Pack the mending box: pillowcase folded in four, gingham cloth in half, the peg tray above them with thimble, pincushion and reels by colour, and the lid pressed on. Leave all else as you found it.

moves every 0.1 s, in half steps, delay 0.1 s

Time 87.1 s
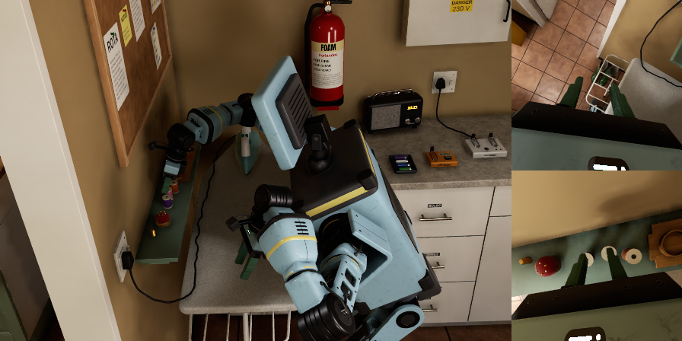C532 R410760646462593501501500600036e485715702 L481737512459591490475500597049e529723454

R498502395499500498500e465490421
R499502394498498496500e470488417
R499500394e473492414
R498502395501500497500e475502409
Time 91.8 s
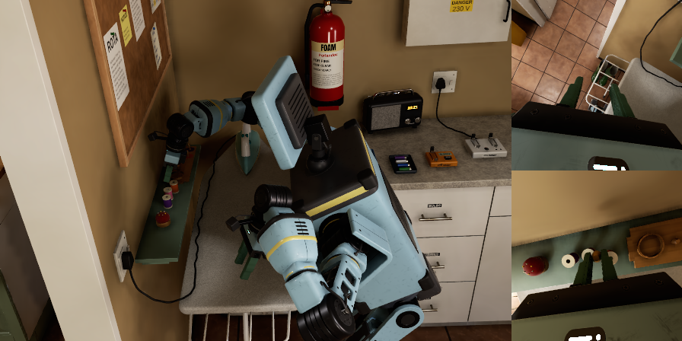C532 R410757662466594500501500600017e490716708 L481737512459591490475500597049e529723454

R507500605e541510546
R507500605e538508540
R507498605e537510537
R507500601
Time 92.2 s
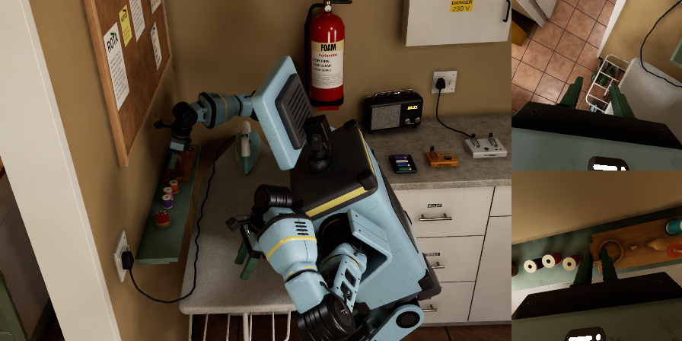C532 R412758682466594500501500600017e498719719 L481737512459591490475500597049e529723454

R505514580
R502528551
R501542523
R500546506
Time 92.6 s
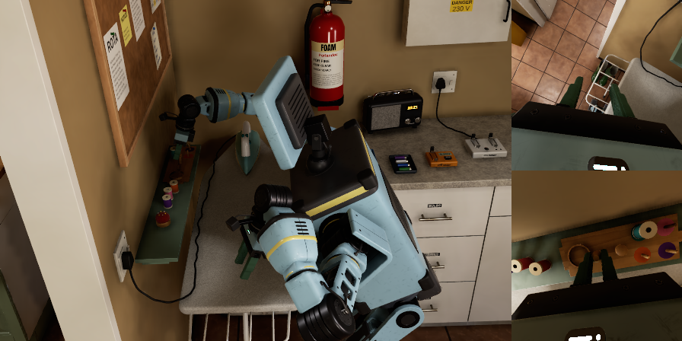C532 R413760702466594500501500600017e504723725 L481737512459591490475500597049e529723454

R500530500
R500510500
hold
hold
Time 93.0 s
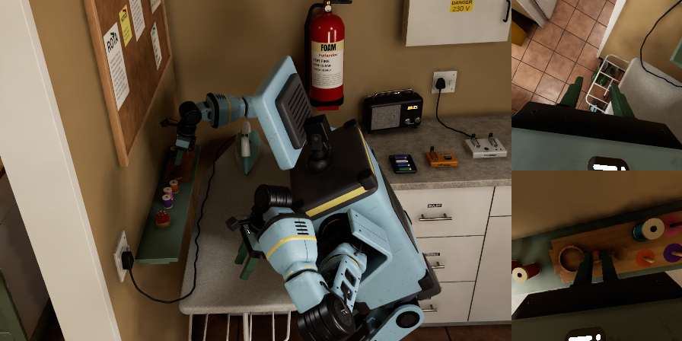C532 R413767703466594500501500600017e504725726 L481737512459591490475500597049e529723454

hold
R499504498
R499510498
R500512500
R500512500
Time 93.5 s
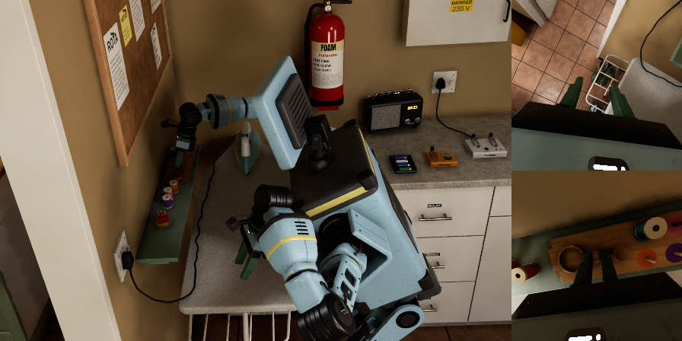C532 R413768703466594500501500600017e504726726 L481737512459591490475500597049e529723454

R500510500
R500510500
R500512500
R500512500
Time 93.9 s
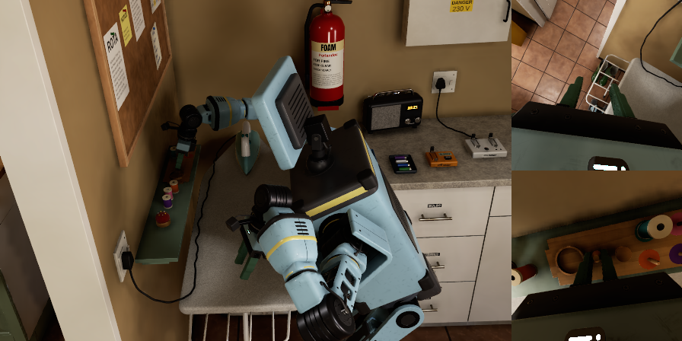C532 R413770703466594500501500600017e504727726 L481737512459591490475500597049e529723454

R499510503
R501506502
hold
R500504500
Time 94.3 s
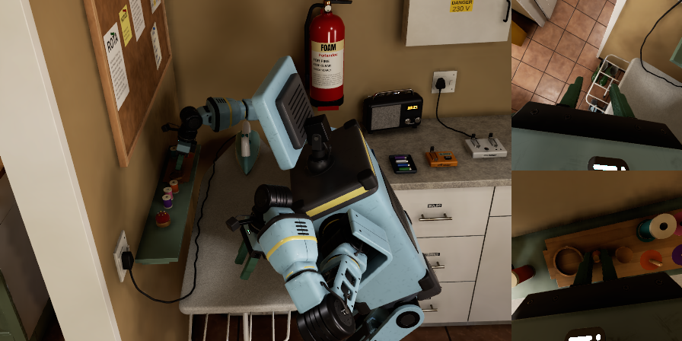C532 R413772703465594500501500600017e505727726 L481737512459591490475500597049e529723454

hold
R500500500500500500500
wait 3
R500500500500500500511
hold
hold
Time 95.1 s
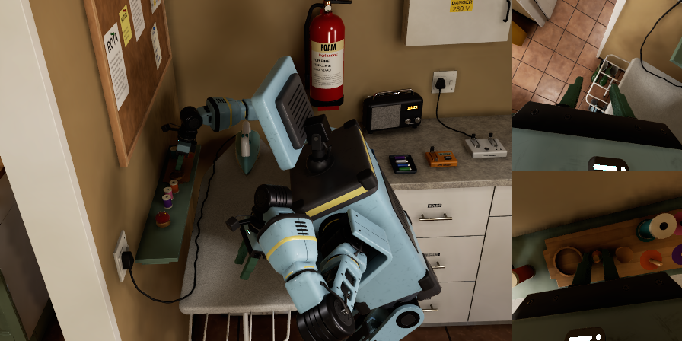C532 R413772703466594500501500600027e505727726 L481737512459591490475500597049e529723454

hold
R500496500
R511472500
R523442497500500500503
R524440479
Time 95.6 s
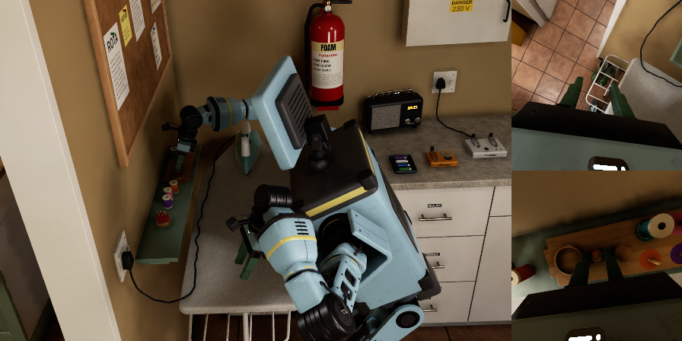C532 R414769703466594500501500600028e505727727 L481737512459591490475500597049e529723454

R516456454502500499505
R502478426
R496494406499500498505e465478469
R494502396e461480464
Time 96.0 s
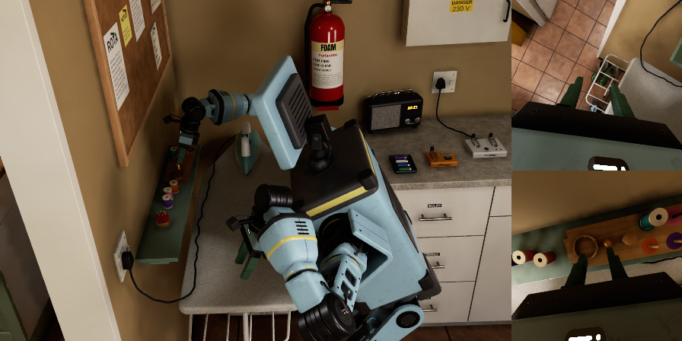C532 R417759694466594501501499600036e504723725 L481737512459591490475500597049e529723454

R496502396500500500505e460482460
R497504393e455484454
R495502398500500500505e456486451
R495502398e456486447
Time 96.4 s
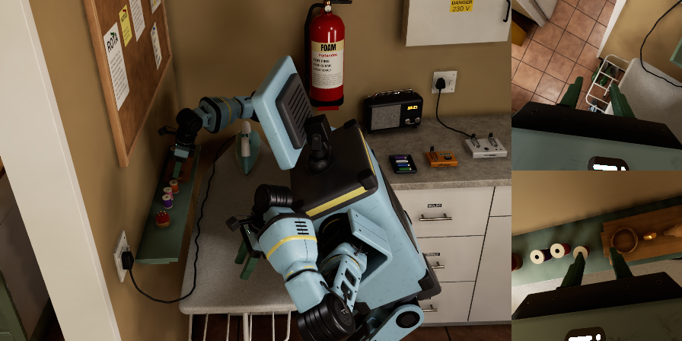C532 R416760671466594501501499600046e495719716 L481737512459591490475500597049e529723454

R494502396498500501506e457486442
R496502396e457488438
R496502396500500500505e459488433
R494502396e461490427
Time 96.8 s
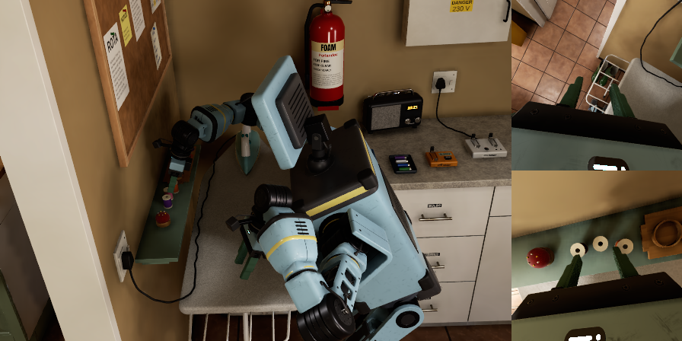C532 R415760651466594501501500600057e486716704 L481737512459591490475500597049e529723454

R494502396500500500505e464492424
R495502398e468494422
R496500402e472496423
R497500436e483500449
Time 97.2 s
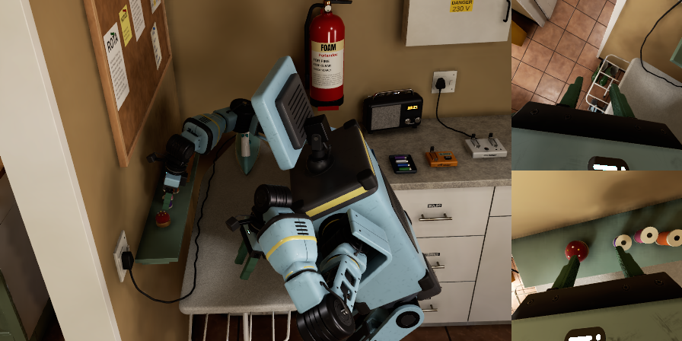C532 R414761626466594501502499600067e478714687 L481737512459591490475500597049e529723454

Re495500483
hold
hold
R500502500
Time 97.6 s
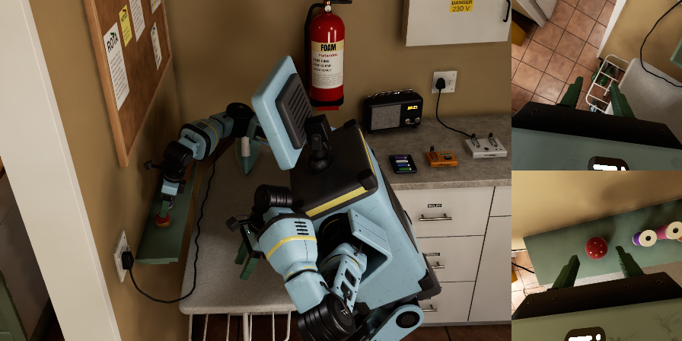C532 R413761618466594501502499600067e476714680 L481737512459591490475500597049e529723454

hold
R497510497
R488530498
R484546498
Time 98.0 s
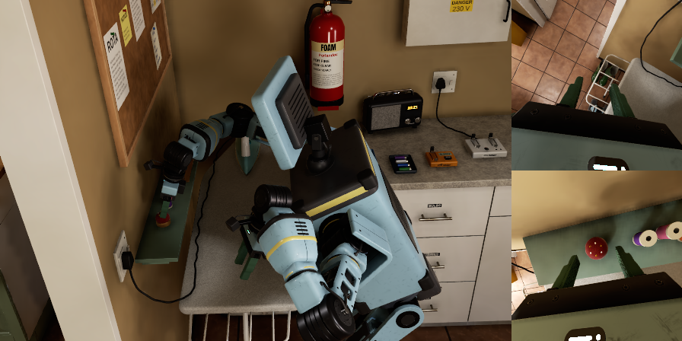C532 R413761618466594501501499600067e476714680 L481737512459591490475500597049e529723454

R482548499
R487536499
R494518500
hold
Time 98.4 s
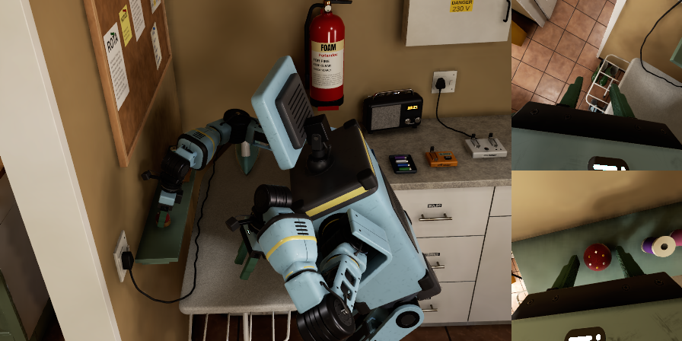C532 R410771617466594501502499600067e474719679 L481737512459591490475500597049e529723454

hold
hold
R500500500500498500460
R500498500500498500460
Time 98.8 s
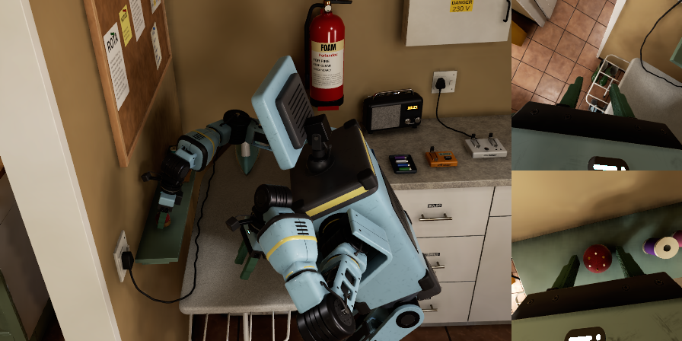C532 R409771617466594501501499600067e474720679 L481737512459591490475500597049e529723454

R500500500500500500460
R500500500500502500460
R500500500500500500490
R500500500500500500490
R502484499500500500490e504486498
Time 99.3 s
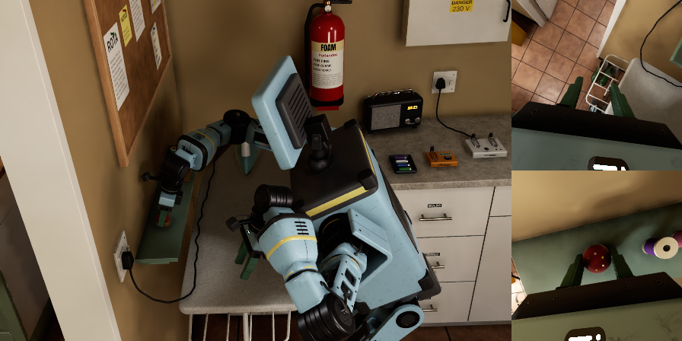C532 R409771617466594501501499600047e474720679 L481737512459591490475500597049e529723454

R506450500e507472497
R509428507e512464502
R510432520e514470514
R506452545e518478534
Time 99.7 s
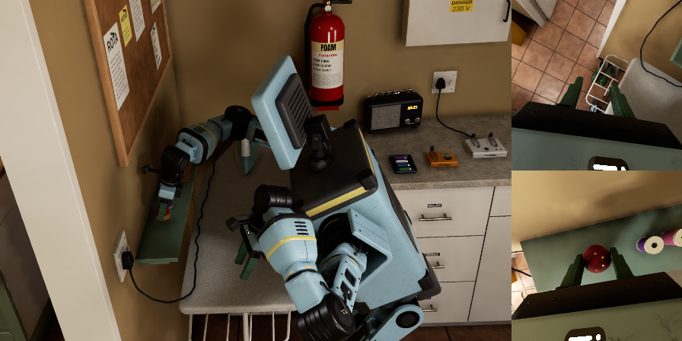C532 R410764617466594501501500600047e475715679 L481737512459591490475500597049e529723454

R503478575
R500496595
R502500603
R502500603e534506571
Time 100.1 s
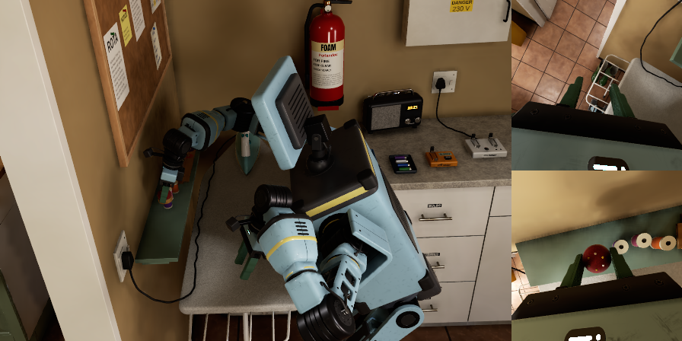C532 R412756632466594501501500600047e480713690 L481737512459591490475500597049e529723454

R501500601
R500498600
R501500601
R502500603
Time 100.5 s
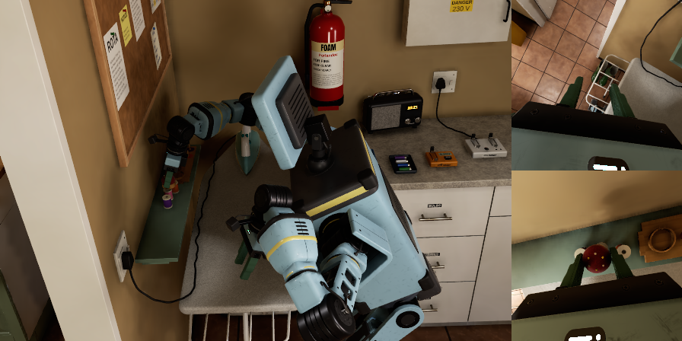C532 R412756654466594501501500600047e487716705 L481737512459591490475500597049e529723454

R503500601e537510547
R501500601e537508543
R500500600e535508537
R501508586
